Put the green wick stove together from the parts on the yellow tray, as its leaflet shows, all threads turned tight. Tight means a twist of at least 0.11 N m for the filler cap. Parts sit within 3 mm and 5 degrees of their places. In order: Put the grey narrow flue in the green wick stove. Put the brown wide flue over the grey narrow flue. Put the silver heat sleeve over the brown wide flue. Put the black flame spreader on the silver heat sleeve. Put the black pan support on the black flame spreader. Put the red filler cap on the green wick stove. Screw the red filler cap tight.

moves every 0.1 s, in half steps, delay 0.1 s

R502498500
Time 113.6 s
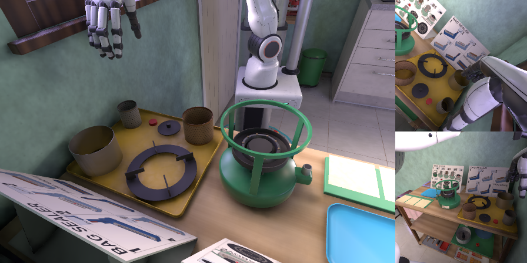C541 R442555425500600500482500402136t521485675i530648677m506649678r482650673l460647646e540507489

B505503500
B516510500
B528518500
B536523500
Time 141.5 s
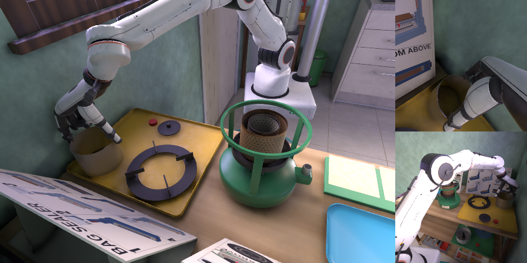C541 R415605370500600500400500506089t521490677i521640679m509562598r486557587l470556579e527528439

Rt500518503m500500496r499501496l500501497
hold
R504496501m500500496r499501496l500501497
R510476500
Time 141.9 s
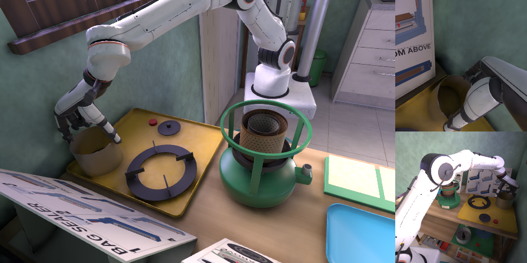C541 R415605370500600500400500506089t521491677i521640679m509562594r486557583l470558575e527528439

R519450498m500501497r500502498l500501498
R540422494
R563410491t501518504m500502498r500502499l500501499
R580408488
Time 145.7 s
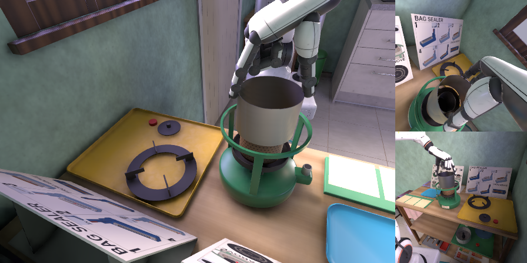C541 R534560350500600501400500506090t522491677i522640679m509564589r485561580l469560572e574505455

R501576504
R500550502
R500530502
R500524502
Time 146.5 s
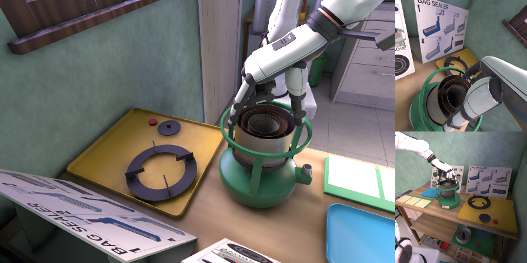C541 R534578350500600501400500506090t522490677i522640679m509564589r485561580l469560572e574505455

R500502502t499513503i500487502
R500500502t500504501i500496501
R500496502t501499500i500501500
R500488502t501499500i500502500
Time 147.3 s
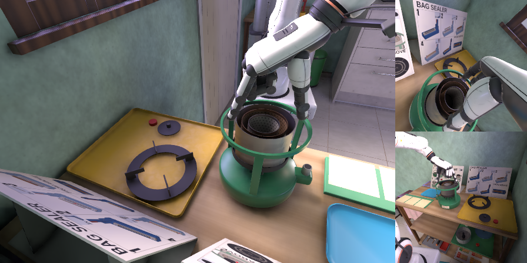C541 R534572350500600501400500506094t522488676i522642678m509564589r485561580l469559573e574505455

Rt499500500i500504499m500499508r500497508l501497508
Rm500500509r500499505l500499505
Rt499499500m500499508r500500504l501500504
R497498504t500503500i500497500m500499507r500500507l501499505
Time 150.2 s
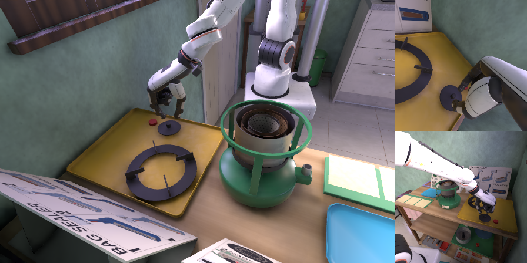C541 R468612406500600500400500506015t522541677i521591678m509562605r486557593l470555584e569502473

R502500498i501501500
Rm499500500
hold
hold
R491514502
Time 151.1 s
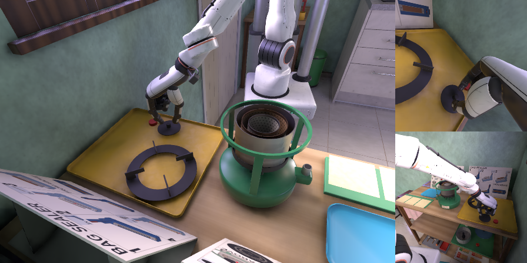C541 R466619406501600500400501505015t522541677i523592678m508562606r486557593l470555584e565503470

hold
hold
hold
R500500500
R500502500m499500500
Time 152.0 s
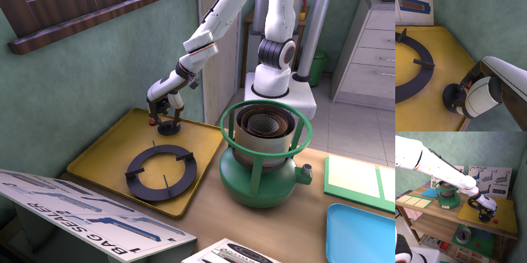C541 R465622406500600500400500505015t522541677i523591678m507562606r486557593l470555584e564503468

R502498500m499500500
hold
Ri500501500
Ri501501500m499500500
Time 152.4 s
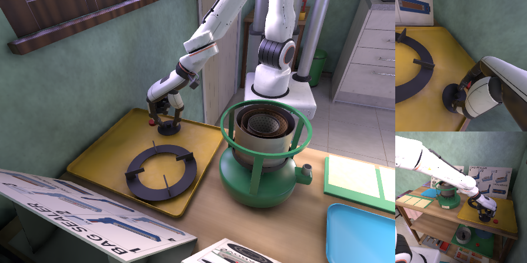C541 R465622406500600500400500505015t522541677i524591678m507562606r486557593l470555584e564503468

hold
Ri502501500m498499500
Rt500503500i501499500
Rt500505500i501497500
Rt500505500i500498500m499500499
Rt499505500i500498500
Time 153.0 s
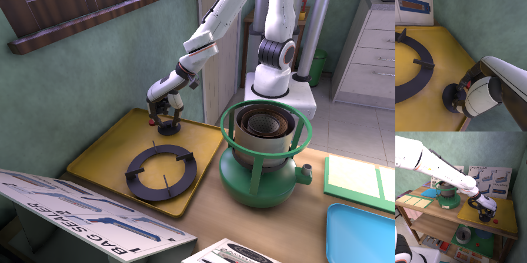C541 R465621406500600500400500505010t522544677i526589678m505561606r486557593l470555584e564503468

Rt500504500i501496500
Rt500504500m499500500
Rt500504500i501496500
Rt500499500i499496500
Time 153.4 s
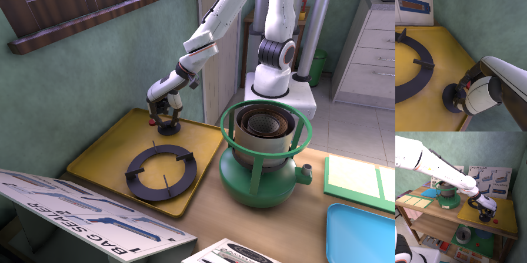C541 R465621406500600500400500505004t521549677i528586678m504562605r486557593l470555584e564503468

Rt500499500i498496500m501500500
Ri498496500m502500500
Ri498495500m502500500
Rt500504499i498498499m502500500
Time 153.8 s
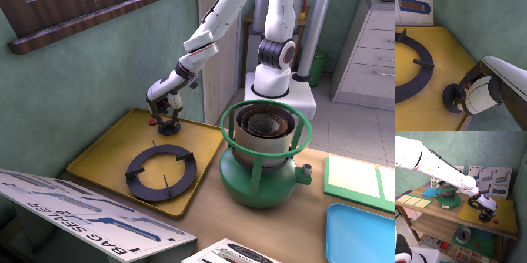C541 R465621406500600500400500505003t521548677i526582679m505561605r486557593l470555584e564503468

Rt501509498i499494497m502500497r500500498l500501498
Rt501514496i500490496m502500495r500500496l500500496
R502496500i501489496r500500496l501500496
R505476497m501500495r500500496l501501496
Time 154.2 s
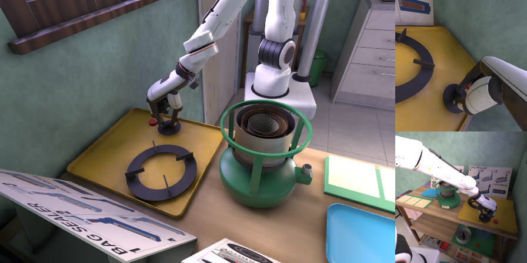C541 R465621406500600500400500505000t521550676i524581678m508562602r486557591l470556582e564503468

R512452492i501488496m500500496r500500496l501501496
R525424479i500488496m501500496r500501496
R540406467m501500496r500501496l500501497
R554398456m501500496r500501496l500501497
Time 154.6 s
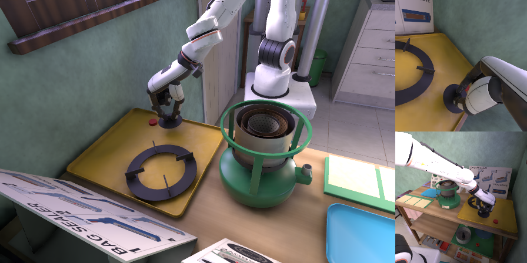C541 R469609403500600500400500505000t520550676i523581678m509562597r486557586l470557577e568503472

R561402452m500500496r499501496l500501497
R562404448500500498500m500500496r499501496l500501497
R565402444
R567406443t501512497m500501497r500502498l500501498
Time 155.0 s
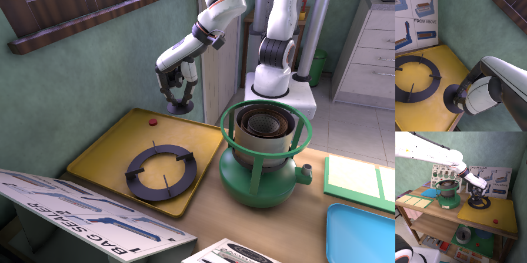C541 R484586391499600500400499506000t520550676i523581678m510562591r486558581l469559573e575502478

R570410441
R574420438
R581430433m500501499r499502499
R589446427
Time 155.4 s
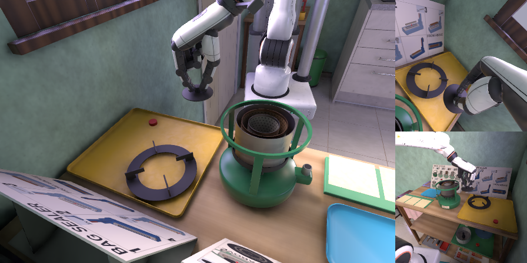C541 R497570380499600500400499506001t520550677i523581678m510563590r486560580l469559572e575502477

R594460422
R595480420t500512496
R597492418
R594506424
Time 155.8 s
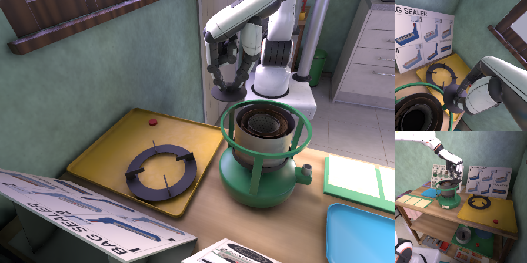C541 R518562363499600500400499506001t520550676i523581678m510564589r485561579l469559572e573503469

R583516434
R559524451
R535526471
R515518489
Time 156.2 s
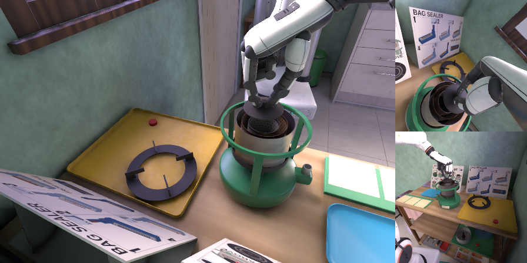C541 R533566350499600501400499506001t519550676i523581678m510564589r485561579l469559572e574505457

hold
hold
R500498502
R500502502
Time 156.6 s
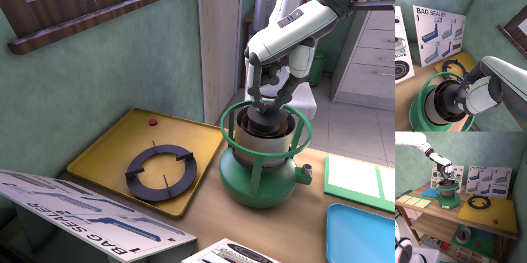C541 R534568349500600500400500506001t519550676i523581678m510564589r485561579l469559572e574505456

R498514500496500499500t500511497
R496524499495500497500
R496528499
R498524502
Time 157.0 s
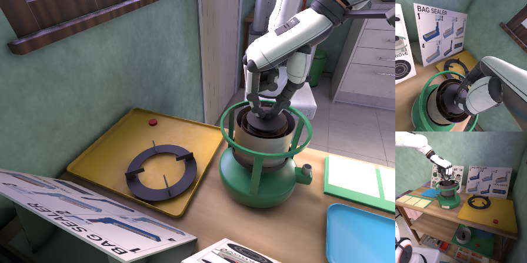C541 R534573349502600498400502506001t518550676i523581678m510564589r485561579l469559572e574505456

R500514502
hold
R502500502
hold
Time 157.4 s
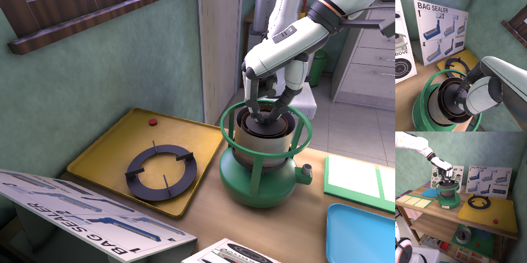C541 R534574349501600498400501506001t517550676i523581678m510564589r485561579l469559572e574505456

Rt502509497i502491497
R500498502t501503499i501497499
R500494502t500499500i500501500
R497480504t500499500i499502500
R491464506500496500500t500498500i499502500
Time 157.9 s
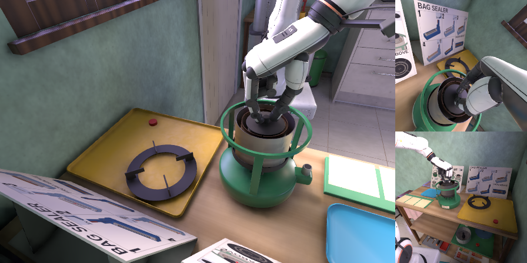C541 R534574349501600498400501506002t517549676i523581678m510564589r485561579l469559572e574505456

R471448512499476504500t500498500i499502500
R449442520499456506500t502493500i499508500m500498507r500498506l501498505
R428452530497448505500t503488500i499513500m500499506r500498505l500498505
R413470535496444507500t503484500i499518500m499499511r500497510l501497509
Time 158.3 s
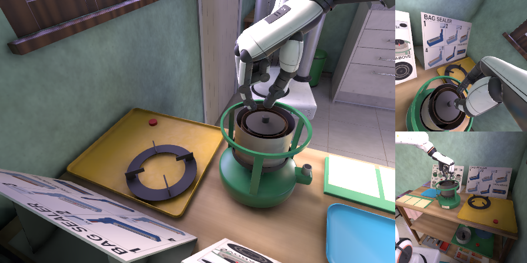C541 R528565351500600498401499489007t517546676i522584678m510563590r485560580l469559573e573503463

R407490536496442507500t502483500i499519500m499500506r500499506l500499505
R407504536496442507500t502486500i500515500m499501505r500500505l500500504
R417516534494450507500m500500503r500500503l501500502
R426522529494454509500m500499505r500500503l501499503
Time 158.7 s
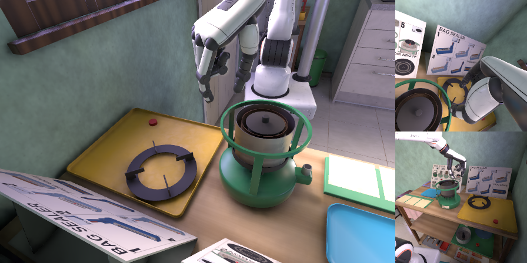C541 R509562357497600497415496447037t521527676i521607678m509563600r486558590l469556581e575502477

R433526527494458509500m500499504l501500502
R442528525494462507500r500499502l501500502
R448532522495466505500
R449536520497466505500
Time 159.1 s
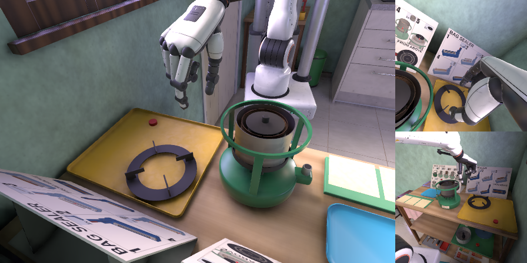C541 R495568362494600493437491423042t522523676i522610678m509562605r486558593l470556584e576502479

R453538519497466505500
R455540519497466504500
R455544519497464504500
R456546517497464505500
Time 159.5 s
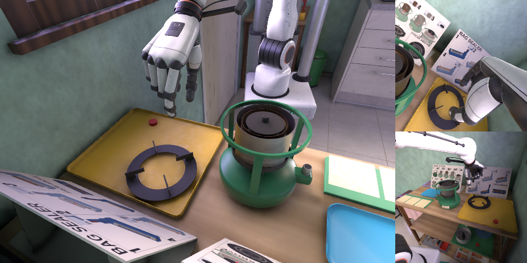C541 R484576366493599490460488409042t522523676i522610678m509562605r486557594l470556585e572502475

R455550519497462505500
R453554519497458504500
R446562521497452505500
R442570523497448505500
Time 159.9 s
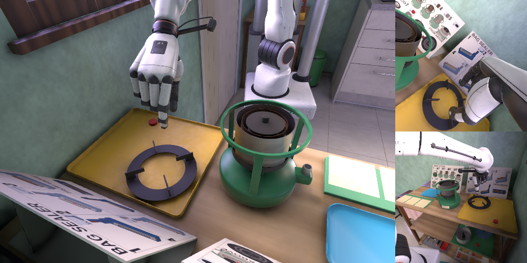C541 R474586370492599486489485402042t522523676i522610678m509562605r486557594l470556585e560504468

R442576523499446506500
R449576520499450506500
R462566515499466504500
R478548510500484500500
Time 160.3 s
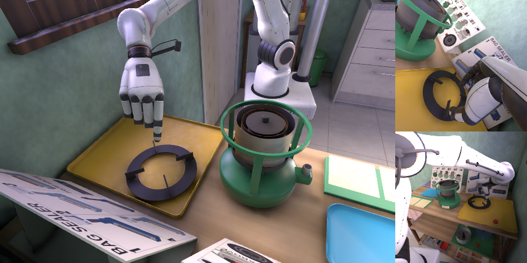C541 R462602374493598482528484405042t522523676i522610678m509562605r486557594l470556585e539512460

R493524505
hold
hold
R502498502500500502500
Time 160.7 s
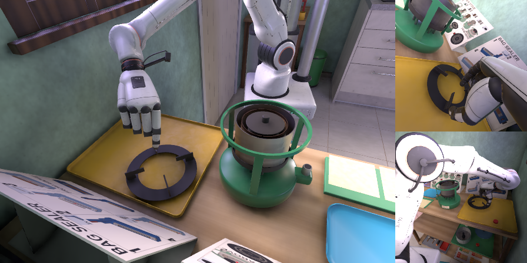C541 R459609375495598481535484408042t522523676i522610678m509562605r486557594l470556585e533515458

R502498502
R502508500
R500522500
R498532500
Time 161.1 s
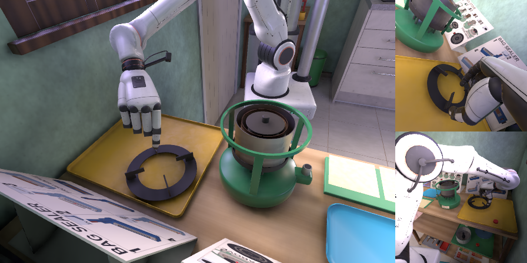C541 R459609375494598481535484408042t522523676i522610678m509562605r486557594l470556585e533515458

R500534502
R502534500
R502528500
R502518500
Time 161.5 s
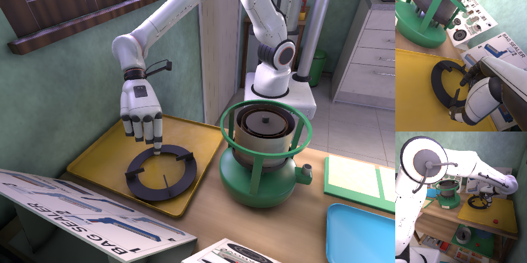C541 R459617375494598481535484408042t522523676i522610678m509562605r486557594l470556585e530517457

R502506502
hold
hold
R502498500
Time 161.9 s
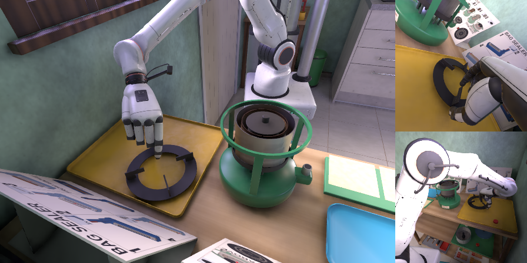C541 R459619375494598481535484408042t522523676i522610678m509562605r486557594l470556585e530518457

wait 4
Rt500505500i500497500
Rt500506500i500496500
Ri500496500
Rt500505500i500496500
Ri500496500
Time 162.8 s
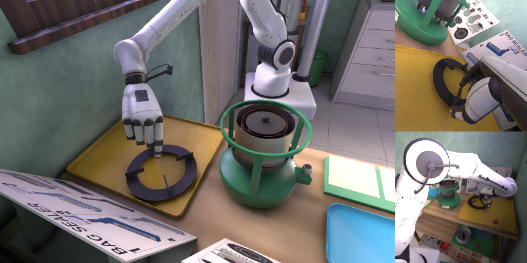C541 R459620375494598481535484408033t522529676i522605678m509562605r486557594l470556585e530518457

Rt499504500i499496500
Rt500504500i500496500
Ri500496499
Rt501512498i501487498m500500496r500501496l500500497
R502498500t501521495i502479495r500500496l501500496
Rt502523495i503478495m500500495r500500496
Rt502524495i503476495m500500495r500500496l501501496
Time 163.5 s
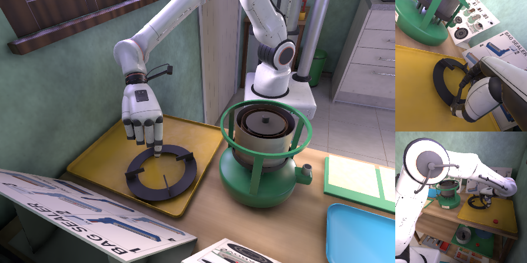C541 R459620375494598481535484408029t522532676i521603678m509562602r486557591l470556582e530518457

R502494500r500500496
R502480500m500500496r500501496l501501497
R502462500500500500500m500500496r500501496l500501497
R502440500
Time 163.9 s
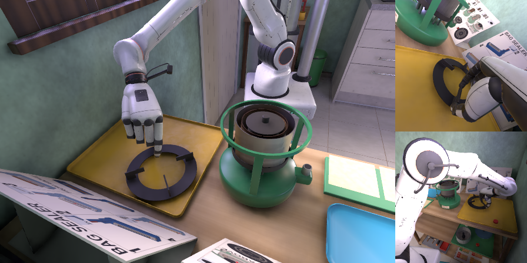C541 R459618375494598481535485408028t522532677i522602678m509562597r486557586l470557578e530517457

R502426502m500500496r500501496l500501497
R502406502498498500500m500501496r500501496l500501497
R502394502498496500500
R502388500m500501497r499502498l500501498
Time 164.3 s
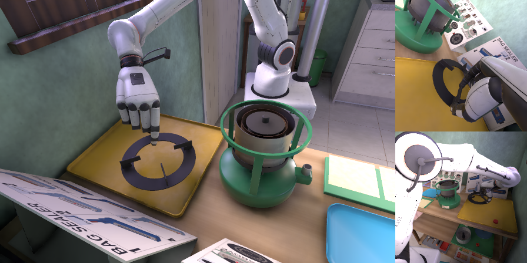C541 R459604375494598482536485408029t521533677i522602678m509562592r486558582l469558574e534514459

R502388500498496498500
R506390499
R515392499496498497500
R535398497496496497500
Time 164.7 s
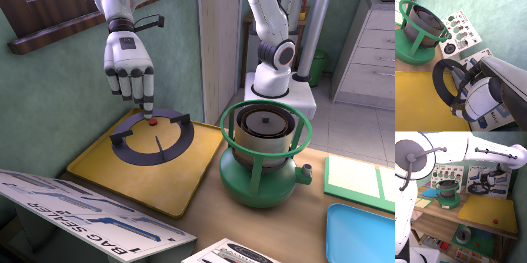C541 R459580375494598481538485409029t521532677i522602678m509563589r486560580l469559572e537513460

R554406495
R575426491498496500500
R592448489
R602470489498498498500
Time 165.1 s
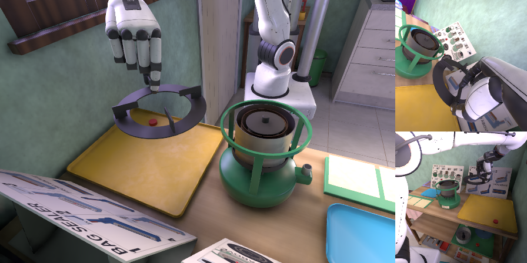C541 R470561373495598480540484410029t521533677i522602678m509563589r486560580l469559572e546509463

R607482488498496498500
R609492488
R606494490496496497500
R606496490
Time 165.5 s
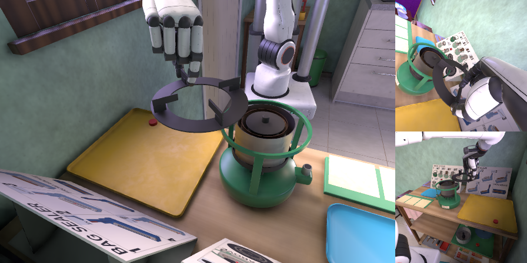C541 R492557370495598480542484411029t521533677i522602678m509563589r486560580l469559572e562504469

R606498490496496497500
R606504490
R596512490496496497500
R571524492
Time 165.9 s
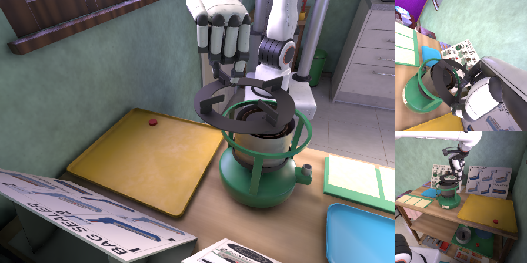C541 R515558368496598479544483412029t521533677i522602678m509563589r486560580l469559572e575502478

R542530496
R516520499
R504504501
hold
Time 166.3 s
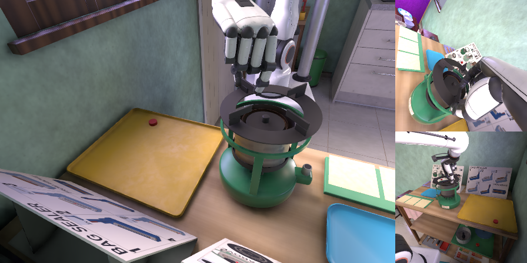C541 R526564367496598479545482412029t521533677i522602678m509563589r486560580l469559572e579502482

hold
R500496500498500498500
hold
R498506502
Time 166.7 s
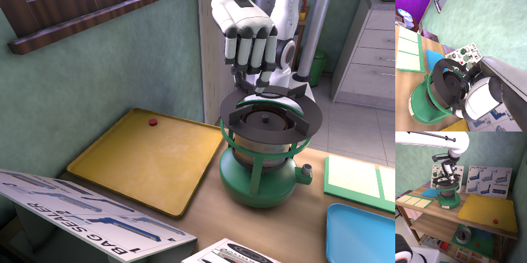C541 R526564366497598478544482412029t521533677i522602678m509563589r486560580l469559572e579502482

R495524503498500498500
R495532503499500496500
R497528504
R500522502
